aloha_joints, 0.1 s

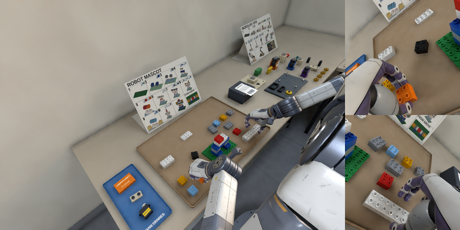R joints 9 56 -63 121 -5 -61 80, 366 -223 53, 0 0 -100, 100 -3 0, 48, tips 15 15 124, 24 78 126, 7 78 125, -10 40 66, -22 39 60. L joints 6 43 -58 119 -9 -69 73, 371 165 49, 0 0 -100, -100 -6 0, 26, tips 14 -26 124, 23 -67 125, 6 -67 125, -10 -40 60, -21 -39 54. Torso joints 805. Base. Camera 114 480 784, 58 -45 -68, -66 -74 -8
[0.099, 0.758, -1.012, 2.072, -0.149, -1.212, 1.276, 0.27, 0.014, -0.026, 0.124, 0.023, -0.067, 0.125, 0.006, -0.067, 0.125, -0.010, -0.040, 0.060, -0.021, -0.039, 0.054, 0.158, 0.980, -1.095, 2.105, -0.095, -1.068, 1.388, 0.50, 0.015, 0.015, 0.124, 0.024, 0.078, 0.126, 0.007, 0.078, 0.125, -0.010, 0.040, 0.066, -0.022, 0.039, 0.060, 0.805, 0.000, 0.000, 0.000]

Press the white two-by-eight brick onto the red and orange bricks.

[0.174, 0.773, -0.994, 2.220, -0.048, -1.368, 1.220, 0.12, 0.018, -0.055, 0.114, 0.021, -0.051, 0.120, 0.005, -0.053, 0.120, -0.010, -0.040, 0.058, -0.021, -0.040, 0.053, 0.158, 0.980, -1.095, 2.103, -0.095, -1.066, 1.388, 0.50, 0.015, 0.015, 0.124, 0.024, 0.079, 0.125, 0.007, 0.078, 0.125, -0.010, 0.040, 0.066, -0.021, 0.039, 0.059, 0.806, 0.000, 0.000, 0.000]
